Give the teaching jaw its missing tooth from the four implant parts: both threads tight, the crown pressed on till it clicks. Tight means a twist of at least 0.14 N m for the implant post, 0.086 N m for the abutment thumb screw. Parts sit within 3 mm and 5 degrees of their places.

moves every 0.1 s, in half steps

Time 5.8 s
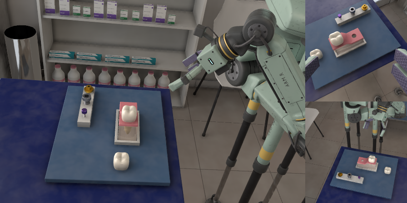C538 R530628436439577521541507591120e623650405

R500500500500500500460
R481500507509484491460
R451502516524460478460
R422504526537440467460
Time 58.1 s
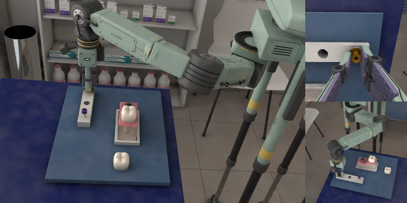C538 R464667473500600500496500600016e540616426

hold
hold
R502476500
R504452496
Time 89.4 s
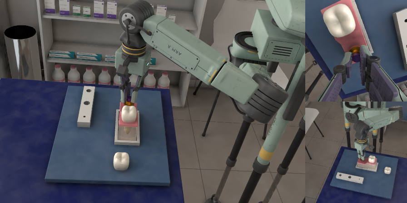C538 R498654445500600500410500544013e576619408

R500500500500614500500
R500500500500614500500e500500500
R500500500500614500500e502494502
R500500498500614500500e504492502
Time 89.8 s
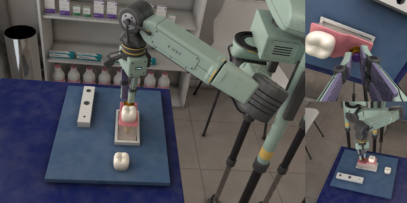C538 R498654445500600500472500596013e576619408

R498500498500614500500e498502500
R498500498500614500500e500500500
R498500500500614500500e500504498
R500500500500612502500e500500500
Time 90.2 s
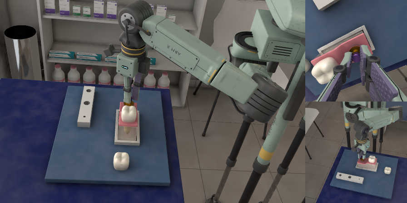C538 R498654445500600500552500586013e575619408

R500500500500614500500e502496500
R498500500500612500500e500500500
R498500500500612500500e500500500
R498500500500612500500e498504500
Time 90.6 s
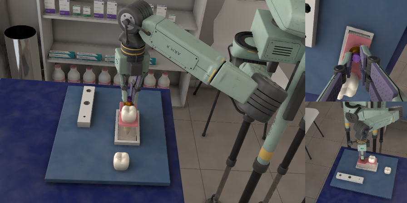C538 R497654445500600500598500522013e575619408

R500500500500612500500e500500500
R500500500500616500500e500504498
R500500500500614500500e502492502
R500500500500614500500e498502500
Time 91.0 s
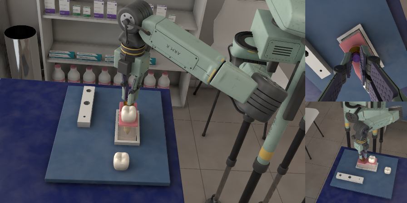C538 R497654445500600500582500442013e575619408

R500500500500612500500e502498500
R500500500500612500500e498506498
R500500500500612500500e502498500
R500500502500612500500e496508498
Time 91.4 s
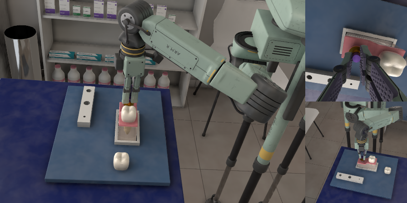C538 R497654445500600500514500401013e575619408

R500500502500606500500
R500500500500568500500
R500500500
R500500500500504500500
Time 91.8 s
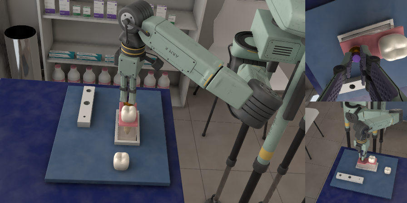C538 R497654445500600500474500404013e573623407

hold
R500500500500500500510
hold
hold
hold
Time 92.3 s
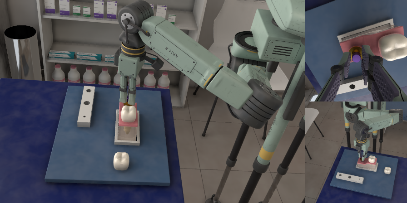C538 R497654445500600500474500404023e573623407

R500500500500492500500
R500500500500454500500
R500498498500414500500e519462509
R500498498500394500500
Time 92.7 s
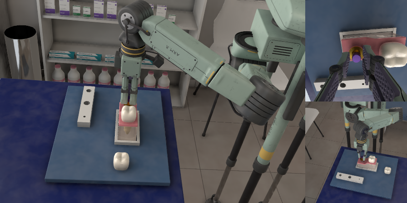C538 R497654445500600499505499400023e575619408

R500498498502388500500
R500500500502390500500e510484505
R500500500500388500500e504494502
R500500500500390500500e500502500
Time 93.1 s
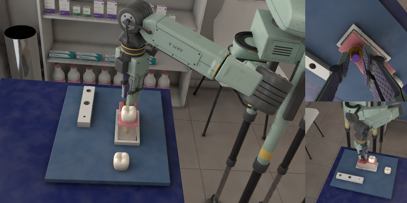C538 R497654445500600500576500435023e578614410

R500500500500388500500e498506498
R500500500500388500500e500502498
R500500500500388500500e500502498
R500500500500388500500e502496502
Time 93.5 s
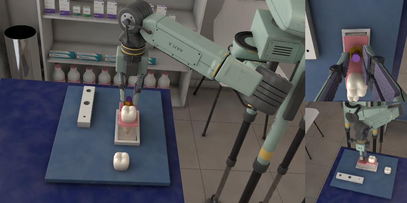C538 R498654445500600500599500511023e577614409

R500500500500390500500e498504500
R500500500500388500500e500500500
R500500500500396500500e498504498
R500500500500434500500
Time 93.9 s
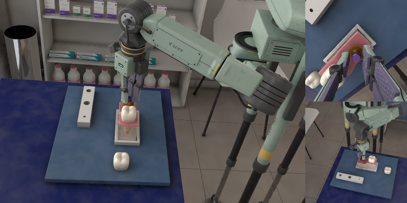C538 R498654445500600500562500579023e578615409

R500500500500474500500
hold
Re496506498
hold
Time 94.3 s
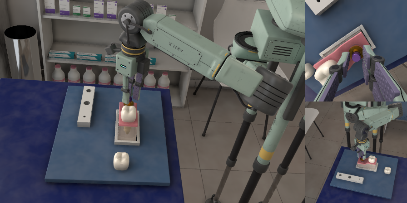C538 R498654445500600500552500585023e577615409

hold
R500500500500500500477
hold
hold
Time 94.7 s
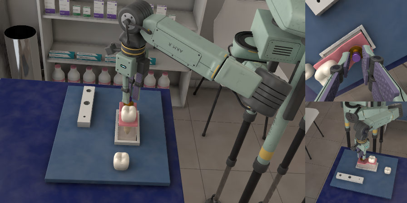C538 R497654445500600500552500585018e577615409

hold
hold
hold
hold
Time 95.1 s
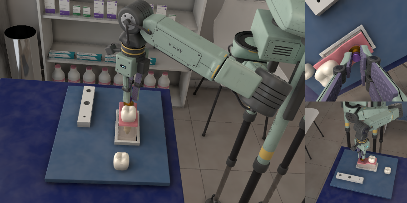C538 R497654445500600500552500585013e577615409

hold
R500500500500508500500
R500500500500544500500
R500500500500584500500
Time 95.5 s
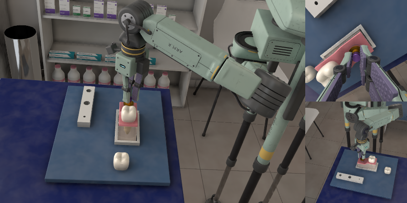C538 R498654445500600500563500578013e577617408

R498500500500604500500e492514497
R498500500500608500500e494508500
R498500500500610500500e502498500
R498500500500612500500e496506498
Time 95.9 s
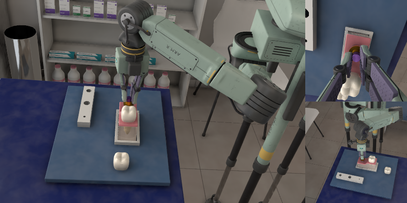C538 R497654445500600500599500512013e575619408

R500500500500610500500e502496500
R500500500500608500500e502498500
R500500500500608500500e504492502
R500500500500608500500e500500500
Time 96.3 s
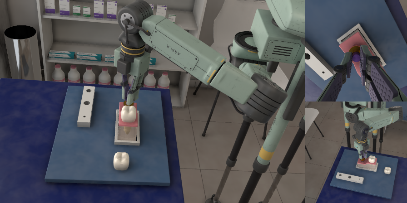C538 R497654445500600500577500437013e575619408

R500500502500608500500e500500500
R500500502500606500500e494510498
R498500502500588500500
R498500500500564500500e496504500
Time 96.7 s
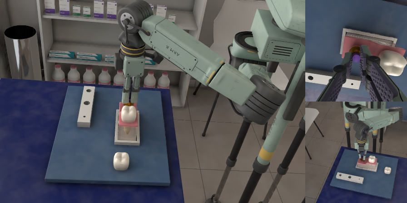C538 R497654445500600500517500401013e574621408

R500500500500544500500e508484505
R500502500500530502500
hold
R498500500500506500500
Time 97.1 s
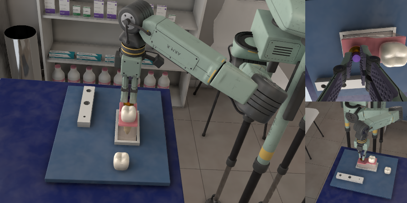C538 R497654445500600500494500400013e575619408

hold
hold
R500502502500502500510
hold
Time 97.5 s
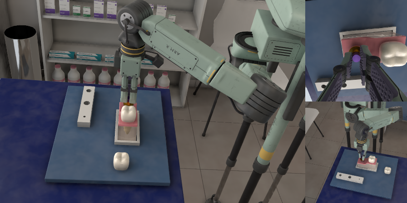C538 R497654445500600500494500400015e575619408

hold
hold
R500494498500498502500
R500474496500490504500
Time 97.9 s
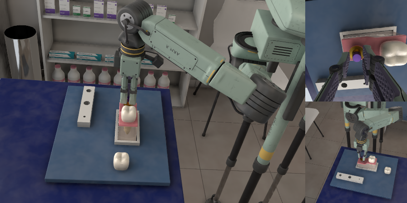C538 R497654445500600500493500400023e575619408

R503454490500476506500
R508452479501446510500e540462507
R511460467505416516540e556472502
R513472455508400521500e568488497
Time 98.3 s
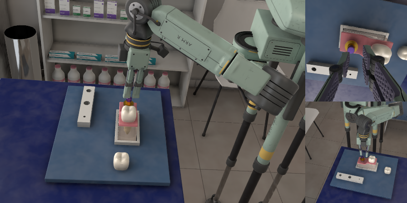C538 R498645441493600500529502404024e582613409

R514482449512398521500e574494498
R514490449516402521500e569512491
R516494449518402521500e563528487
R516500447522402522500
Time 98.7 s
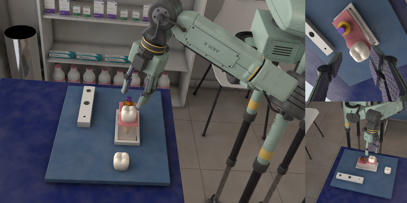C538 R501642430477597499584520450055e596616407

R514504447527404520500
R514506447531404520500
R514510447534404523500
R512514447538406523500
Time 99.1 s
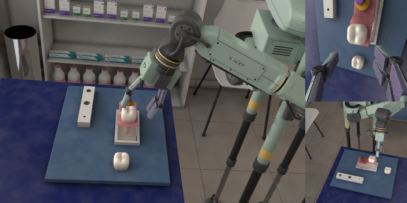C538 R504643419463593499591537520063e611619408

R512518449540408523500
R510522453545412521500
R508528452549412522500e541572491
R505532456552414524500e522616480
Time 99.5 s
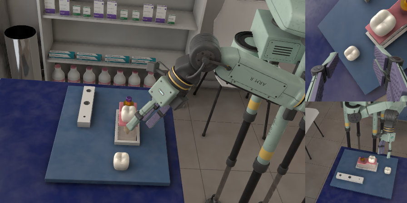C538 R507648409449586498550531581063e622627408

R503540462553418522500e506638478
R500544468547430518500e501620488
R494546477537448515500e502592498
R493546485521470508500e506558502
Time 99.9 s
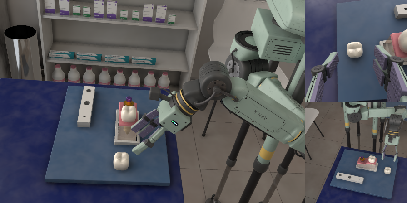C538 R506657402438579498501503600063e623652405

R492536493e504530502
R496520498e498516500
R498508500e502504500
R500502500500500500500
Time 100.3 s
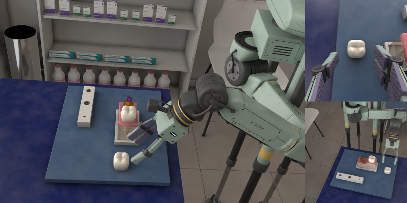C538 R505662401438578498496500600063e623657405

R500498500
R498502500
R488512501
R478526500500502500500
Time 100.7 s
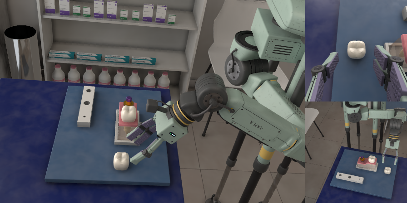C538 R504663401437578497496500600063e623656405

R472532500
R474530498
R480524501
R484520499
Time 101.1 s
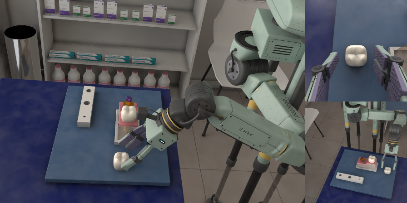C538 R499669401438578498497500600063e619659405

R488516499
R490512499
hold
hold
